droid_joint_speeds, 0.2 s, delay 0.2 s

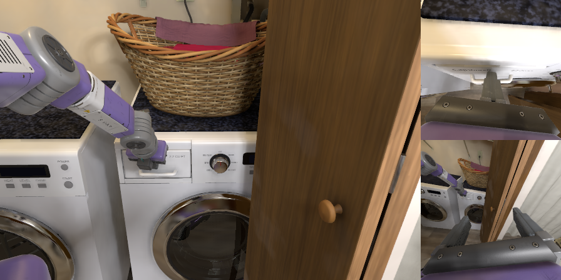R joints 9 21 -3 143 95 54 -11, 375 -33 1184, 39 88 -27, 89 -28 35, 94. L joints 71 82 26 45 68 -17 78, 377 739 791, 29 55 -78, 86 -50 -4, 0. Torso joints 374. Camera 192 -63 1311, 36 80 -48, 92 -40 1

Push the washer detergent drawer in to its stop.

[0.01, -0.01, -0.01, 0.01, -0.01, 0.01, 0.00, 0.00, 0.03, -0.49, 0.04, 0.96, -0.28, -0.13, 0.22, 0.57, 0.000]
